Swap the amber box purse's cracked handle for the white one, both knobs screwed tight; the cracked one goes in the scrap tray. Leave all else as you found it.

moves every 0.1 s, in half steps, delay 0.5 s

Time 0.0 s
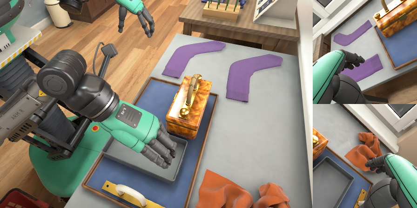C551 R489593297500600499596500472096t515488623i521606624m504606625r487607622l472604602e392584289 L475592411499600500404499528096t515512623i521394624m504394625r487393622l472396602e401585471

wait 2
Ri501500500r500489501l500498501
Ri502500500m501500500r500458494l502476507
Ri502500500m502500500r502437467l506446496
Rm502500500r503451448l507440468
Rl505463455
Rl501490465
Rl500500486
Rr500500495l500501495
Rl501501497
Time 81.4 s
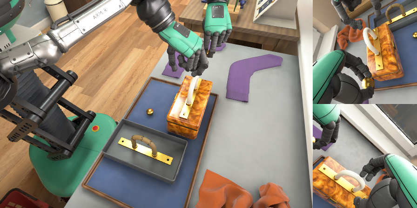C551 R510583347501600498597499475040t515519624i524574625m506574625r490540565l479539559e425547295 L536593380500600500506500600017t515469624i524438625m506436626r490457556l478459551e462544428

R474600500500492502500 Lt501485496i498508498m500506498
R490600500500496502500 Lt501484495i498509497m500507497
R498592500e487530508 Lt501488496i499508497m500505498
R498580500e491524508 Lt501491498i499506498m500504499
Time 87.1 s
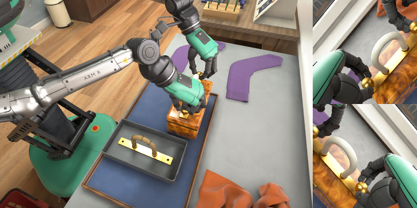C551 R516603329500600500600500492017t515530624i524561626m506563625r490543557l478541552e418554286 L529605364500600500424500565017t515469624i523438625m507436625r490457556l478459551e454560443

R498502500m500496499
Rt500508498
Rt501507498
Ri500497498m500497498r500500501l500500501
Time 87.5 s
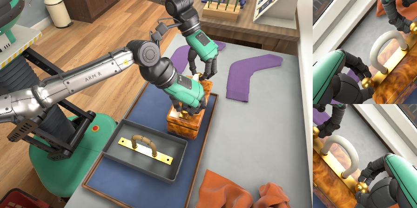C551 R516604329500600500600500492018t515529624i524561626m506563625r490543556l478542551e418554287 L529606364500600500424500565017t515469624i523438625m507436625r490457556l478459551e454561443

Rt500506499i500497499 Lt503482494m499508497
hold
Rt501511497i499495499m500495498
Rt501513496i499494498m500494498l501500500
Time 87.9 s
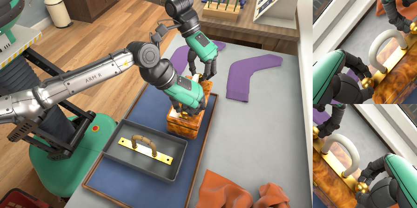C551 R516605329500600500600500492018t515529624i523561625m506563625r490543556l478542551e418555287 L529606364500600500424500565017t515469624i523438625m507436625r490457556l478459551e454561443

hold
Rt501512497i499494498m500493498r499500499
Rt501514496i499493498l500500499
Rt501515496m500492497
Rt501511497i499495499m500495498 Lt503481494i499510497m500509497
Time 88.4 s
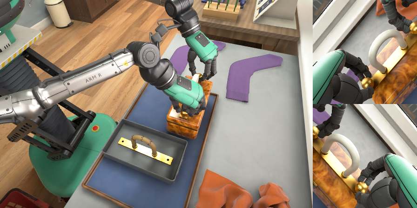C551 R516605329500600500600500492017t515529624i524561625m506562625r490543556l478542551e418555287 L529606364500600500424500565017t515469624i523438625m506436625r490457556l478459551e454561443

R500498500500502500500 L498498500500504500500t503480493
R500500500500514500500 L498500500500516500500i498511497
R500500500500552500500t500507499i499496499m500496499e517496528 L498500500500546500500
R498500500500588500500i499497499r500500501l501500501 L500500500500574500500t503482494
R500500502500610500500 L500498498500580500500t502483495i499510497m500508497
R498502502498604500500t501505499i500498499m500497499 L500498498500568500500t501488497i499506498m500505498
R496502503498570500500t501501500i500499500m500499500r500500499l500500499 L500500498500544500500t500496499i500502500m500501500
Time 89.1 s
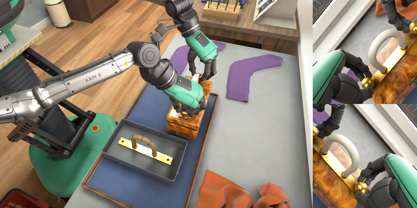C551 R516605329500600500599500485018t515529624i524561626m507563625r489543556l478542551e418555287 L529607364500600500429500570016t515468624i524438625m506436625r490457556l478459551e454561443

R496502503498522500500t501499500i500501500m500501500 L500500500500514500500t500500499i500499500m500499500
R496502501500460502500t501498500i500501500e487500458 L500500500500476500500t500500499i500498500m500498500
R496502501500410502500t501498500i500502500m500501500 L500500500500444500500t499500500i500497500m500497500
R498500498500388500500t500497500i500502500m500501500 L500500500500418500500t500501500i500497500m500497500
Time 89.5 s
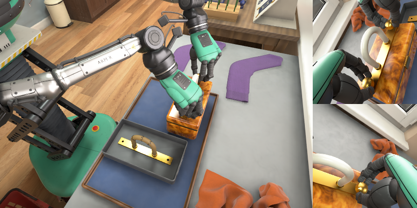C551 R516605329500600500567500426018t513529625i524561625m507564626r490543557l478542552e424554301 L529606364500600500471500596017t516470624i523439625m506437625r490457556l478459551e457558437

R498500500500384500500t500494500i500508500m500506500r500499502l500499501 L498500500500404498500t500505500i500493500m500494500r500501502l500501502
R498498500500388500500i500509500m500507499r500499504l500499503e470490442 L500498500500394498500t500506500r500501504l500501503e484528501
R500498498502394498500t501501500i500502500m500501499l501498506 L500500500500386500500t500502500i500498500m500499500
R502496498502408498500t501503500i500499500r500499506l501500504 L502498498500382500500t500499500r500501506l501501505
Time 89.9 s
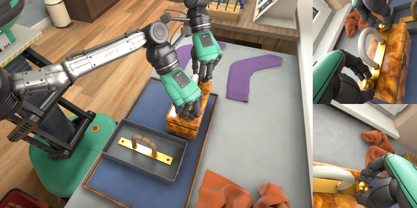C551 R515605329499600500588501452023t514527625i524563626m507565626r490543556l478542551e423554297 L529607364499600500452500588022t515472624i524436626m506434625r490457556l478459551e456559439

R501498496502426498500t501505500i500496500r500499507l501499506 L500500500502390498500t500497500i500503500m500503500r500501507l501501506
R502498498502454500500t500507500i500494500m500495500 L500498500502424498500t500495500i500506500m500505500
R500500500502480500500i500494500 L500500502502464500500m500505500
Rm500495500 Lt500496500i500504500m500505500
